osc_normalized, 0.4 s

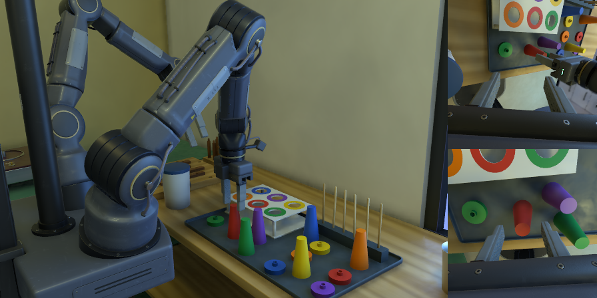R 424 -37 903, 0 0 -100, 0 -100 0, 53. L 441 152 1040, 0 -56 -83, 1 -83 56, 63. Base. Camera -244 -947 1380, 55 78 -28, 81 -58 -4

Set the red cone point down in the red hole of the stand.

[-0.004, 0.000, -0.174, 0.000, 0.000, 0.000, 0.04, 0.000, 0.000, 0.000, 0.000, 0.000, 0.000, -0.15, 0.000, 0.000, 0.000]
